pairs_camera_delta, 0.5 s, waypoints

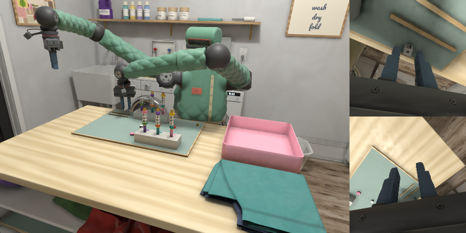R -557 -235 1037, -3 93 36, -60 -31 74, 28. L -278 -56 1280, -2 86 51, -100 -5 4, 25. Camera 1322, 3 -93 -36

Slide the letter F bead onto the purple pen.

R: position x=+0 y=+0 z=+0 | L: position x=-1 y=+19 z=+7 rotation rx=+0.1 ry=-1.4 rz=-0.6
